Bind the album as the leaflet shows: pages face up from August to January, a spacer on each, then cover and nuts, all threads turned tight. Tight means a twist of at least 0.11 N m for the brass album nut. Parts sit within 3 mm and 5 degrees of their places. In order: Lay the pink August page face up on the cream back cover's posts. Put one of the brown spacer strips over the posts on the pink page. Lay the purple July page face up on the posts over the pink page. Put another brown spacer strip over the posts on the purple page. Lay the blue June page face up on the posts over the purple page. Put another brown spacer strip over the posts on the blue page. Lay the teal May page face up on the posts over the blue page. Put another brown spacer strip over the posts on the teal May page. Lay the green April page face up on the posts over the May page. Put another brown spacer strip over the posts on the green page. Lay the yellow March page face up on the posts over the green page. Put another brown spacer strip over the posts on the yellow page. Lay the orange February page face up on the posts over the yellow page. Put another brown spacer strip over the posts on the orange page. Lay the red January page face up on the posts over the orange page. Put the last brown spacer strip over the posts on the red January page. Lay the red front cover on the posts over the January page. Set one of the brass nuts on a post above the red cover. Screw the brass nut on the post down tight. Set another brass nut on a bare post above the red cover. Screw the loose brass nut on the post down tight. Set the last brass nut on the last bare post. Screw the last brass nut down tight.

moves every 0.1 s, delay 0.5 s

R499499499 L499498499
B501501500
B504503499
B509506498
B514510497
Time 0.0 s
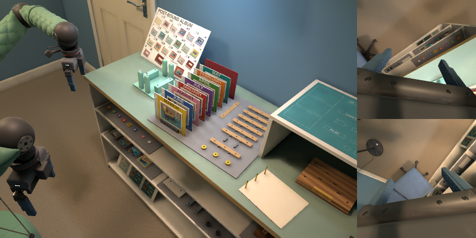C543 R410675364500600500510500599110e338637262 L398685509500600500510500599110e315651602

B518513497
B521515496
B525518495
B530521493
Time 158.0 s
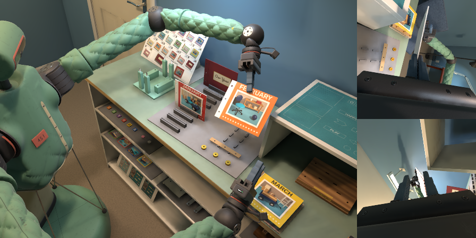C543 R570690405554448566538585536031e435687305 L569664461491560421452428450001e477649587

hold
hold
L499499499
hold
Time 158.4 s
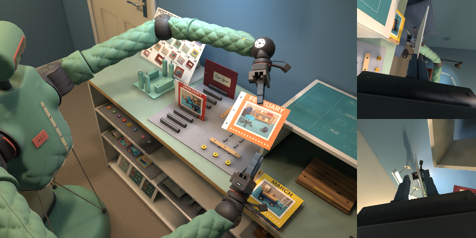C543 R570687409551443564540582541031e437689307 L574665447487550414459419459001e484653576

hold
R499498499
hold
hold
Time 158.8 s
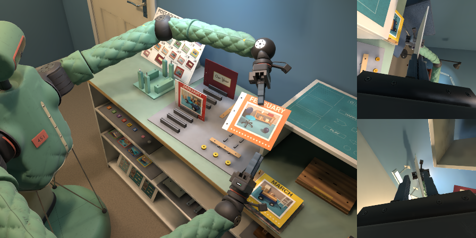C543 R570686409551443564541582541031e436689307 L574665447487549414460418459001e485653576

hold
R502496503
R505492507
R509487512500499500500
R511484515
R510485514
R507489510
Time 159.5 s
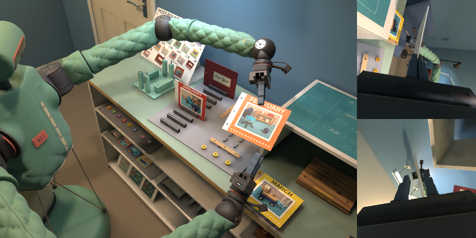C543 R570687408551443564541582541031e437689307 L575665447487549414460418459001e485653576

R502494504
hold
hold
R499499499500500500469
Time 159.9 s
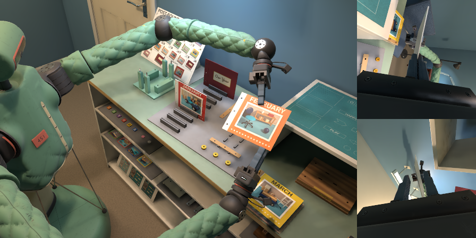C543 R574682413550443565540582541031e440687311 L575665447487549414460418459001e485653576

hold
R499498500
hold
hold
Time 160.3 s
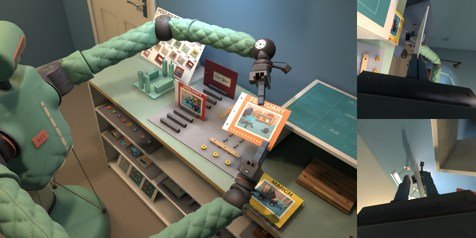C543 R576680416550443565540582541031e442686313 L575665447487549414460418459001e485653575

hold
hold
L498498499500500500530
hold
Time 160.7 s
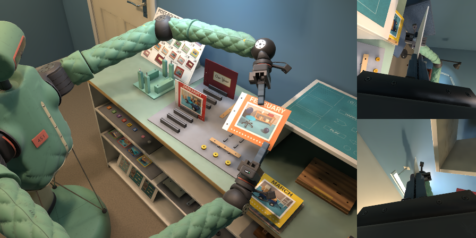C543 R576680416550443565540582541001e442686313 L575665447487549414460418459001e485653576

hold
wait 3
L499498500
L500495505
R499499499 L500493511
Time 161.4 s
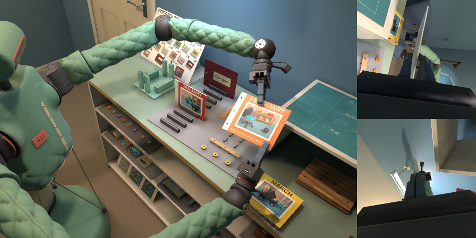C543 R576680416550443565540582541001e442686313 L574665447487549414460418459031e485653576

R500502495499501501500 L497496519504501499500
R502506489497502502500 L494504523509502497500
R505514479493503504500 L489518517514503496500
R508521470490504506500e494490494 L485531506517504496500
R511526462489504508500e494487494 L484538499518505495500e504490486
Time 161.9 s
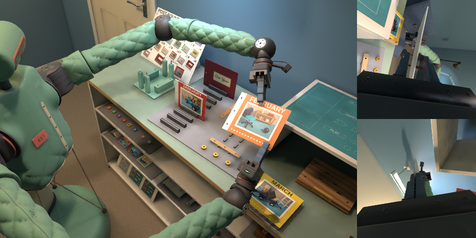C543 R576680416550443565540582541001e442686313 L575664448487549414460418459031e484653576

R512530460488505509500e495488495 L484538500519505495500
R512531459487505509500 L485536502519504495500
R512532459486505509500 L484537502519504495500
R512530459486505509500 L484536502518504495500
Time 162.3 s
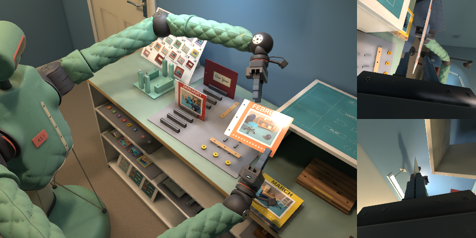C543 R578685410555450567538586534001e440685311 L572669456487561422455426450031e482650579

R512531459487506509500 L484537502518504495500
R511528461488506509500 L485536503518504495500e506490479
R509525466489505508500 L485536503519504495500
R507517474491503506500 L484535503519504495500
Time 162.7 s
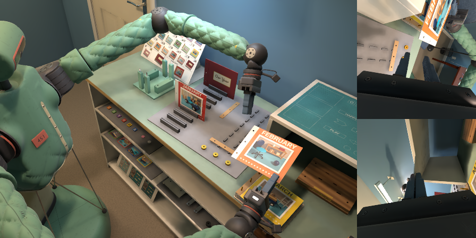C543 R583698393564470570528595515001e435679306 L566686456488580442446445436031e481645577

R503511484495502504500 L484535503519504495500
R501504493 L486534503518504495500
L488529503516504496500e509494471
R499499501499500500500 L490521502512503497500e508496475
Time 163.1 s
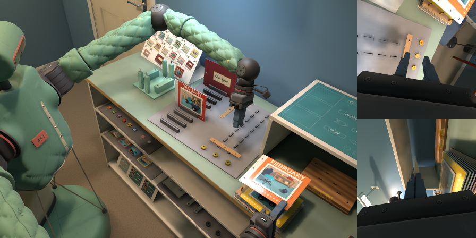C543 R588711376572492569515599496001e433672305 L560702457491593465439467428031e481640573

L493512502507502498500
L496505502
L499501502501500500500
L499499501
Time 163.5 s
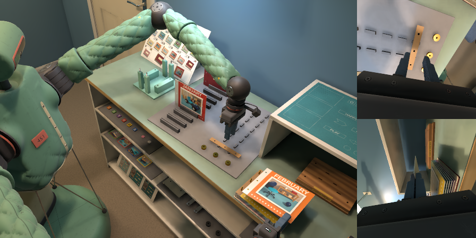C543 R589716370574499567511599489001e433668305 L554717458498600490433491426031e482634565

hold
hold
hold
R499498502
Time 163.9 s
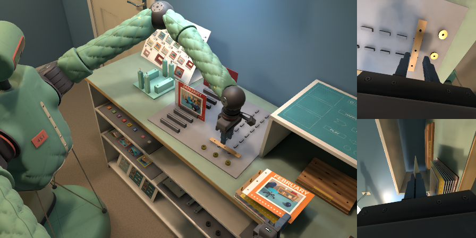C543 R589716370574500567510599488001e433668305 L552722459500600500431500427031e482631560

R499498503 L500499502
hold
R499498501
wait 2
R495499505 L499503501
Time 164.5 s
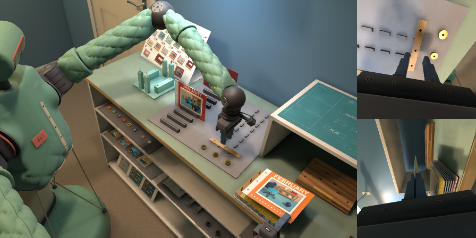C543 R589716370574500567510599489001e433668305 L552722459500600500431500427031e482631560

R491500509 L500509501
R489501511 L500516502
R490501511 L500520502
R494501507 L500518501
R497500504 L499513500e510519495
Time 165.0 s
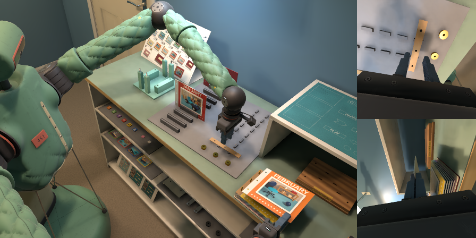C543 R589716371574500567510599488001e433668306 L552722459500600500431500427031e482632560

R499501501 L499507500e509520498
R499501501 L499503501e508519499
R498502501 L499501501e507514497
R498502501 L499501501e506510495
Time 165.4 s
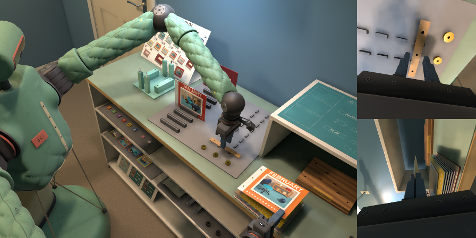C543 R586717375574500567510599489001e431669304 L553730459500600500431500427031e484635560

R499503501 Le505508494
R499502501
hold
L499498501500500500469
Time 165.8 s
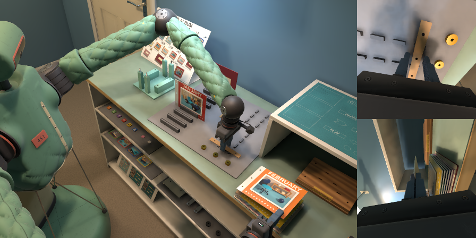C543 R585718375574500567510599488001e431670303 L553733459500600500432500427031e486640561

hold
L499499501
R499499501
hold
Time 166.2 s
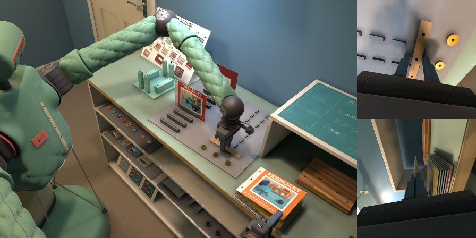C543 R585720375574500567510599489001e431671303 L553733459500600500431500427031e486641561

hold
hold
L499498501
R499500501 L499492501
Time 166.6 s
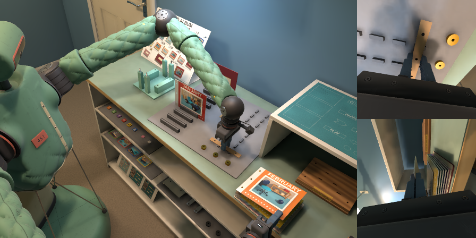C543 R585720375574500567511599488001e431671303 L553733459500600500431500427019e486641562

R499502501 L499484500500501499500
R499503501 L501476495500505499500
R498503501500500500524 L503473490500509500500
R498502501 L506480485500514500500
L508490482500518500500
R499499501 L508497480500519500500
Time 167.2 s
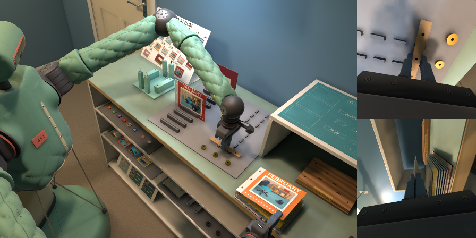C543 R585720375574500567510599489001e431671303 L553732459500600500431500427019e486640562

R499499500 L508497480500520500500e513511472
R495498497 L508496481500519500500e511510473
R490497493 L508497480500519500500
R486498488 L508498480500519500500
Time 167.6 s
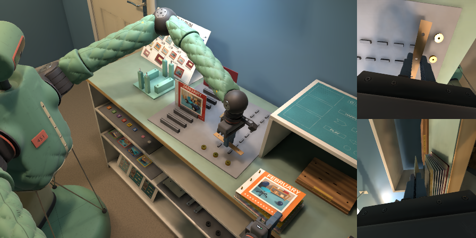C543 R585722375574500567510599489013e431673303 L555723454500600500421500439019e486638559

R484498486 L508497480499519499500
R485498488 L508497481499520499500
R488498491 L508497481500520500500
R493498496 L508497481500519500500
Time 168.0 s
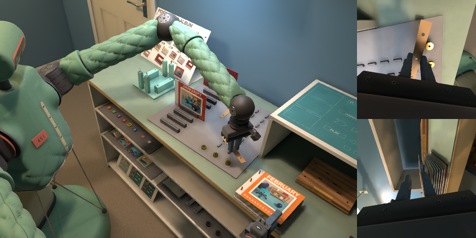C543 R584722374574500567510599489025e431673303 L558723446500600500407500463019e489640551

L508498481500519500500
L508497481500519499500e508513471
L509497481500519499500e508512469
L508497481499519500500e508514469
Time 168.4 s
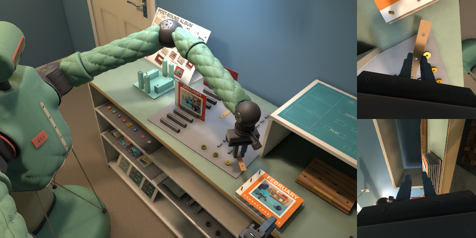C543 R578722369574500567510599489025e425672298 L562722437500600500400500491019e492644543

L508498481499519500500
L508498480500519500500
L508497481500519499500
L507498481500519499500
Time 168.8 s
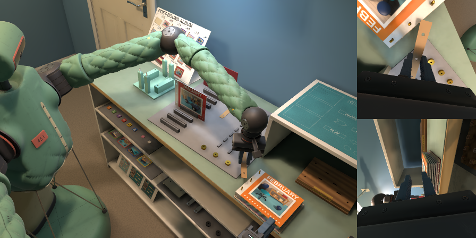C543 R577722368574500567510599489025e424671297 L566721428500600500402500519019e494647534

L507498481500519500500
L507498482500518500500
L507499484500516500500
L505503489499512499500
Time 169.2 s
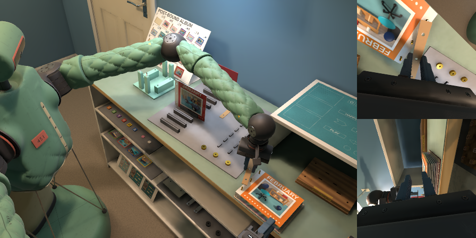C543 R577722368574500567510599489025e424671297 L569721419500600500411500545019e496650525

L502506493499507499500
L501504499500503500500
hold
hold
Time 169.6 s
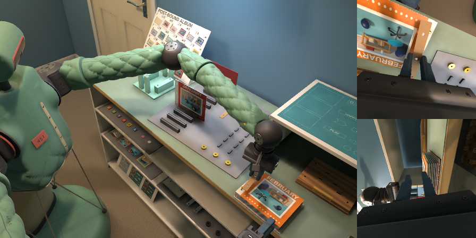C543 R577722368574500567510599489025e424671297 L573721411500600500426500567019e497654515

hold
L496498504
L494499506
L492499509
